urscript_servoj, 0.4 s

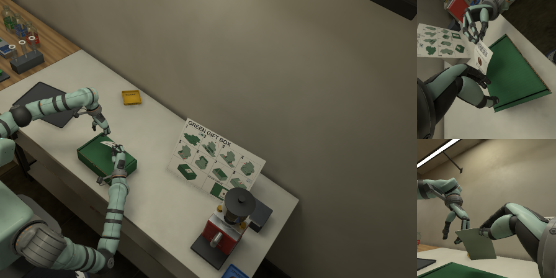R joints 25 22 -23 102 109 -11 -33, 534 -33 1050, 39 89 -22, 63 -8 77, 0, tips 11 35 104, 15 42 105, 4 45 104. L joints 73 32 -38 71 111 -110 5, 566 94 1026, -6 23 -97, -25 94 24, 31, tips 13 -17 105, 18 -61 105, 3 -61 106. Torso joints 280. Base. Camera -90 -716 2316, 59 24 -77, 58 -79 19
servoj([0.4293, 0.3912, -0.3968, 1.7811, 1.9106, -0.1882, -0.5780]) # right
rq_move(255) # right
set_thumb([0.011, 0.035, 0.104]) # right
set_index([0.015, 0.042, 0.105]) # right
set_middle([0.004, 0.045, 0.104]) # right
servoj([1.2683, 0.5501, -0.6658, 1.2321, 1.9401, -1.9174, 0.0797]) # left
rq_move(156) # left
set_thumb([0.013, -0.017, 0.105]) # left
set_index([0.018, -0.061, 0.105]) # left
set_middle([0.003, -0.061, 0.106]) # left
set_torso([0.280])
set_base([0.000, 0.000, 0.0000])

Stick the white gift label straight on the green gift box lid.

servoj([0.4534, 0.5131, -0.5770, 1.8351, 1.8058, 0.1281, -0.5760]) # right
set_thumb([0.014, 0.050, 0.098]) # right
set_index([0.016, 0.031, 0.100]) # right
set_middle([0.004, 0.041, 0.102]) # right
servoj([1.2671, 0.5493, -0.6660, 1.2315, 1.9389, -1.9164, 0.0788]) # left
rq_move(155) # left
set_index([0.017, -0.062, 0.105]) # left
set_middle([0.003, -0.062, 0.105]) # left
